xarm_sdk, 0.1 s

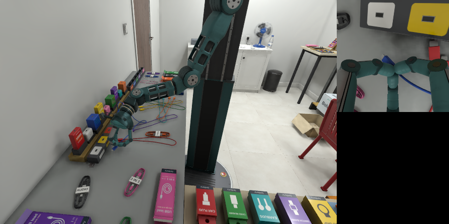R 457 -368 34, 46 -11 -88, -86 20 -47, 1, tips 0 -6 134, 10 6 136, -8 5 137. Base. Camera 958 8 580, -82 -23 -53, -28 96 1
arm.set_servo_cartesian([456.8, -368.0, 34.0, -151.7, -0.1, -103.2])
arm.set_gripper_position(8)
arm.move_thumb(0.0, -6.0, 134.2)
arm.move_index(9.7, 5.6, 136.1)
arm.move_middle(-8.4, 4.9, 136.6)
base.move(0.0, 0.0, 0.0)

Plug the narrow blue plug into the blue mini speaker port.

arm.set_servo_cartesian([450.4, -378.4, 69.7, -154.3, -6.7, -97.0])
arm.set_gripper_position(0)
arm.move_thumb(0.0, 3.0, 128.2)
arm.move_index(-4.2, -2.3, 124.0)
arm.move_middle(6.6, -4.1, 123.6)
